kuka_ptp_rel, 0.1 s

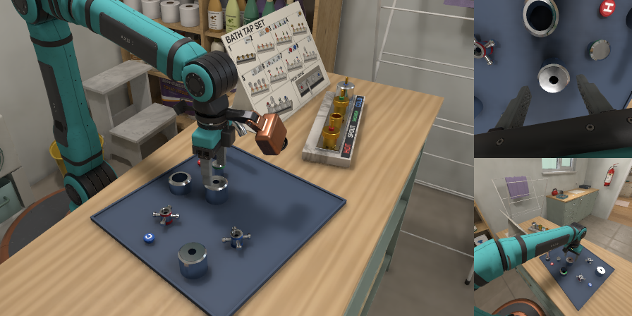R joints 36 -5 107 0 78 -17, 496 -321 87, -1 0 -100, 33 94 0, 68. Base. Camera 567 -1077 652, -2 82 -58, 100 2 -1

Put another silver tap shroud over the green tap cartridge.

PTP_REL {A1 -0.08, A2 -0.07, A3 0.07, A4 0.00, A5 0.00, A6 0.08}
